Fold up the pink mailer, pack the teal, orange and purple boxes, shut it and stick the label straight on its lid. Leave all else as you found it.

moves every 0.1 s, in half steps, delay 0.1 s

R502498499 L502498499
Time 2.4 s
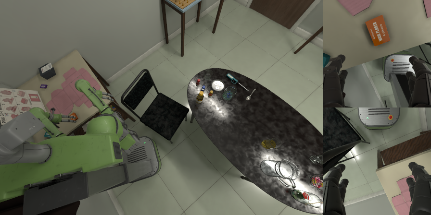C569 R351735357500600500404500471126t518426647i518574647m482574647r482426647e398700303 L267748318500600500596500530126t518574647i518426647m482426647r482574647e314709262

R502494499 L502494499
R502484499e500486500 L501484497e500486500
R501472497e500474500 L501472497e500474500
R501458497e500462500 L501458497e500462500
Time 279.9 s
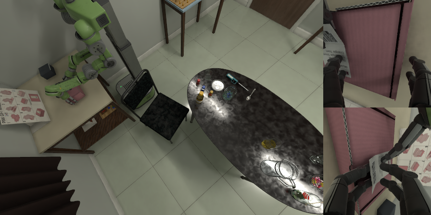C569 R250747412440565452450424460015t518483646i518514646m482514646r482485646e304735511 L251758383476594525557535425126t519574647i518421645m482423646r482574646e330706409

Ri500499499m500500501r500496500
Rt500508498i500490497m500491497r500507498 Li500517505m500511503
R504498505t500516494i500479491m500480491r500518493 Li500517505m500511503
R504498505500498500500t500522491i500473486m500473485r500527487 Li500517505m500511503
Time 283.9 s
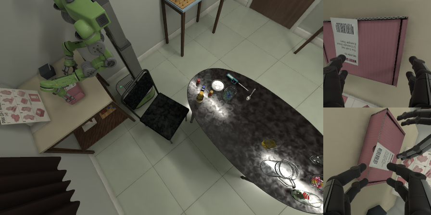C569 R257739430463573442467432435041t519471647i518528647m482528647r482472647e312729526 L253748385479595523558531425126t519574647i518427647m482426646r482574646e331701411

R403472524518464511500e459496421
R396478510513456515500 Le497506499
R394480506511454515500
R400482498511452515500
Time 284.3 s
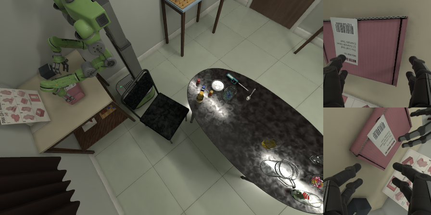C569 R235732436473579445492441420065t519460647i518541647m482541647r482459647e304727511 L253748385479595523558531425126t519574647i518427647m482426646r482574646e331702411

R404486486513452513500
R417498460516456509500
R433516432520460504500
R448528408522462501500
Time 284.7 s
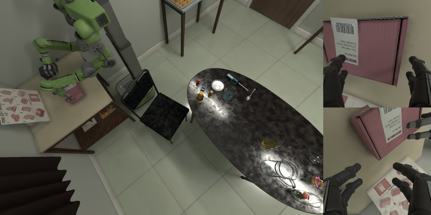C569 R218731432484582445521448417065t519459647i518541647m482541646r482459647e284722499 L253748385479595522558531424126t519574647i518427647m482426646r482574646e331702411

R458534398521464499500
R475540399519464494500
R494550401515464487500
R514558411511466482500 L495496516
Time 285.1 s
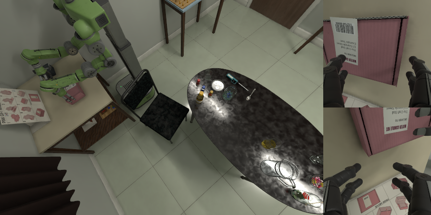C569 R208738413500590456543460419065t519459647i518541647m482541646r482459647e266712482 L253748385479595523558531425126t519574647i518427647m482426646r482574646e331702411

R527564423508468478500 L483494544500502500500
R532564445504474480500 L475490563500504500500
R532562468502484487500e488494477 L471490571500506500500e483506518
R527554491500494494500e501500491 L472490566e480512515
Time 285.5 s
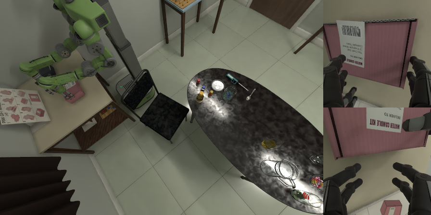C569 R213752397525590465556457429065t519459647i518541647m482541646r482459647e256705470 L249747394479595523557531424126t519575646i518427647m482426646r482575646e330702414

R520544504 L477490556
R513526506500500500500 L485492537500502500500r500498501
R508514504 L495498516t499499500
hold
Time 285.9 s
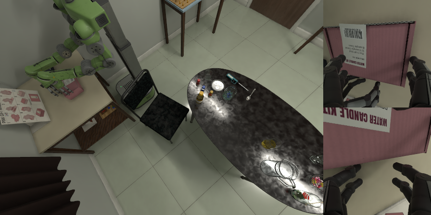C569 R216759397527590466556456430065t519459647i518541647m482541646r482459647e257707470 L245746404480595523555530422126t519575646i518427647m482426646r482575646e327703417

Lr500497501
hold
Lt500499501
Lr500498501
L503500501
R502498506 L509512501
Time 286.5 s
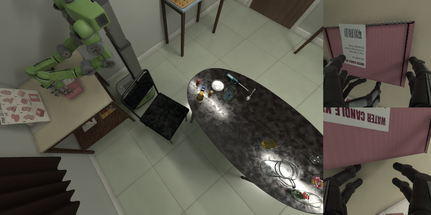C569 R216760397527590466556456430065t519459647i518541647m482541646r482459647e257707469 L245746403480595523555530422126t518574647i518427647m482426646r482574646e327703417

R503498509 L516524499t501500500
R504498513 L515538501
R504498513 L508542506501500502500
R504500513 L502540506r500501500
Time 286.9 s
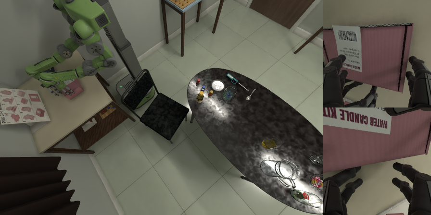C569 R216760398527590466556456430065t519459647i518541647m482541646r482459647e258707471 L247749403480595523555530422126t518574647i518427647m482426646r482573647e329706418

R502500512 L501532502
L499518498
L499508496500498500500
R503498501 L496504495499496498500m500501501
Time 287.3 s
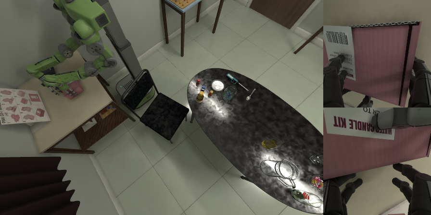C569 R217760400527590466556456430065t519459647i518541647m482541646r482459647e259708472 L247757404479595524555531422126t519574647i518425646m482425646r482574647e330709418

L493502492499494498500
L492502490497492499500m500503502
L492502490497492499500i500503502m500504502
L493502492499494498500i500504502m500505502
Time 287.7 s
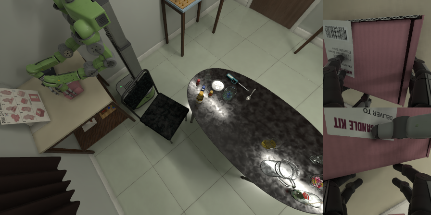C569 R217760401527590466556456430065t519459647i518541647m482541646r482459647e259708472 L245757403479595524557532424126t519574647i518424646m482423645r482574647e329709417

L496502493499494498500i500505502m500506502
L498502494i500506502m500506502
L498502494497496499500
Li500506502m500505502
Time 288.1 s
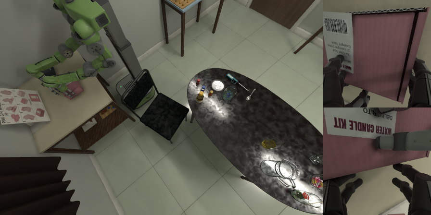C569 R217760401527590466556456430065t519459647i518541647m482541646r482459647e259708472 L244757401478595523559532426126t519574647i518424646m482424646r482574647e328708416

Lm500505502
Li500506502
Lm500506502
Li500506502
hold
R498492501500502500500t500503500i500497500m500497500r500503500 L504500499
R489454506494510496500t500508500i500492500m500492500r500508500 L506486498i500506503
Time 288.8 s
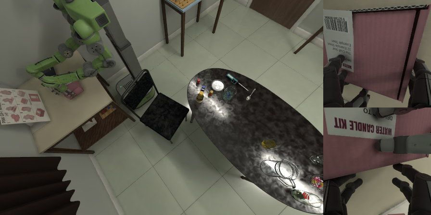C569 R217760401527590466556456430065t519460647i518541647m482541646r482459647e259708472 L243757401477595523560532427126t519574647i518425646m482426646r482574647e328708416

R480414515489518491500t500512500i500488500m500488500r500512500 L513474496
R479400532487530492500t500512500i500488500m500488500r500512500 L535474486i500503501m500502501
R486412547490540495500t500513500i500488500m500488500r500512500 L557486475500504500500i500498499m500497500
R496438558494546502500t500506500i500489500m500488500r500512500 L557504475500506500500i500496498m500496499
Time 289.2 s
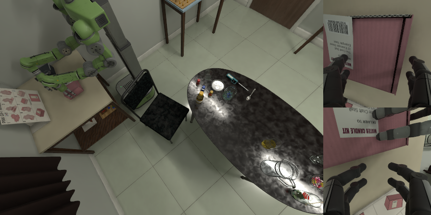C569 R212744404524586455542449425041t519472647i518529647m482529647r482471647e258705476 L248753398478595522560531427126t519574647i518431648m482430648r482574647e330707416

R504462562498550507500t500506500i500495500m500495500r500505500 L542516480
R507480565499552509500i500495500m500495500r500505500 L521520487499502498500i500497499
R507484565499552509500t500506498i500495498m500496498r500505498 L508518493
R505486566501552508500t500502500i500498500m500498500r500502500 L502512499
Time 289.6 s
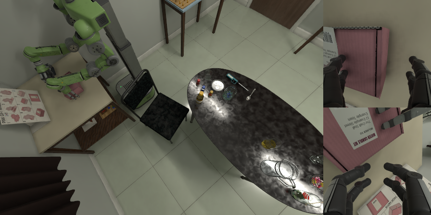C569 R212736416505585448519448417026t519479647i518522647m482522647r482479647e270709488 L255755395479595523558531425126t519574647i518427647m482427647r482574647e335709416

R507484565501552508500i500499500
R509484565501550508500
R511486564499550509500t500499500 Lm500501500
R518490559497552509500 Li500501500
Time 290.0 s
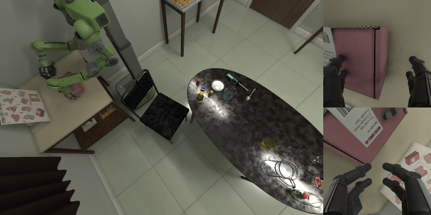C569 R213733429480585451490448415022t519481647i518519646m482520647r482480647e283714497 L255757394478595523558532425126t519574647i518425646m482425647r482574647e335709416

R528496554495552510500e568530540 Le498498501
R547506546491550511500
R563516536485548513500 Li500501501
R577522527482546516500 Lm500502501
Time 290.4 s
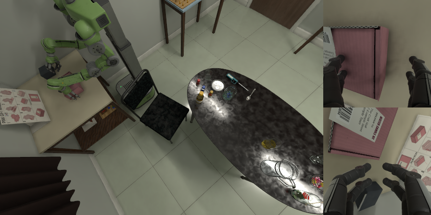C569 R218732441457580459464443426022t519481647i518519646m482520647r482480647e299720506 L255757394478595523558532425126t519574647i518425646m482425646r482574647e335709416

R585526522480544517500 Li500502501
R592530518480542517500
R592534511479540513500
R590540491477526506500
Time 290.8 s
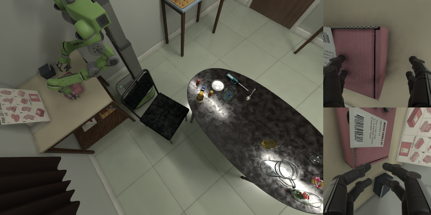C569 R237738446434567467450428452022t519481647i518519646m482520647r482480647e314724526 L255757394478595523558532425126t519574647i518426646m482425646r482574647e335709416

R583546466478510497500 Lm500502501
R562550452484496491500
R540548449488490489500
R514538460
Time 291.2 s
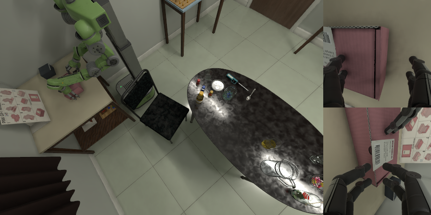C569 R252747439433564462446423465022t519481647i518519646m482520647r482480647e309725536 L255757394478595523558532425126t519574647i518426647m482426647r482574647e335709416

R498528475
R494514489 Li500502501
hold
R500500500
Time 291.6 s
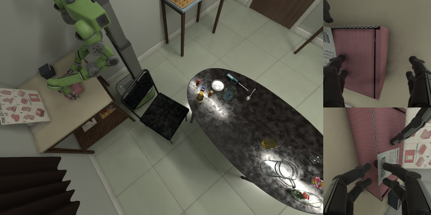C569 R252752434435565459445424466022t519481647i518519646m482520647r482480647e308727533 L255757394478595523558532425126t519574647i518426647m482426646r482574647e335709416

hold
R501500502500498500500
R492500503500492500500 Lm500503501
R482500504500484500500
R482498504500482500500
